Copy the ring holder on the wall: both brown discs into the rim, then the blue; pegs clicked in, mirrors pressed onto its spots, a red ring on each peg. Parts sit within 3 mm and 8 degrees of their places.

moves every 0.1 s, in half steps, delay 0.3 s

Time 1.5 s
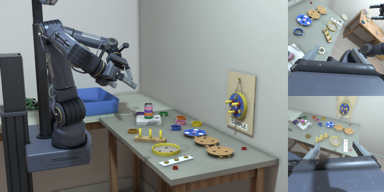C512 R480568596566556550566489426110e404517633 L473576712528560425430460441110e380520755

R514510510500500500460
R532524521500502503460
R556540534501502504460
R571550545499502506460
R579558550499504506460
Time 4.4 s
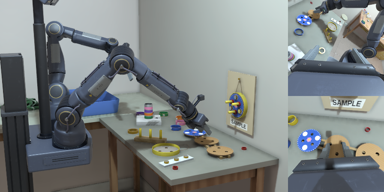C512 R570633652556572541559500419040e476544609 L473576712528560425430460441110e380520755

hold
R497496500
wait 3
R507508507
R516518513
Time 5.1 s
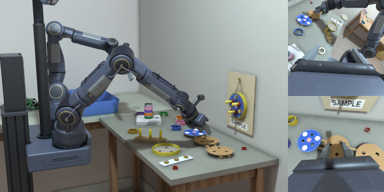C512 R570632652557572540558500419040e476543609 L473576712528560425430460441110e380520755

R520524518
R519524516
R512522511
R505518504
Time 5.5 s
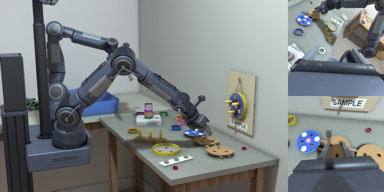C512 R572635653556572540558500419040e480546611 L473576712528560425430460441110e380520755

R500516500
R497514500
R497508500
hold
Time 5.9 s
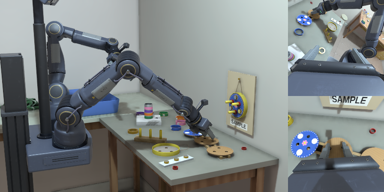C512 R574639655556572540558500419040e482549611 L473576712528560425430460441110e380520755

hold
R498498501500500500493
hold
hold
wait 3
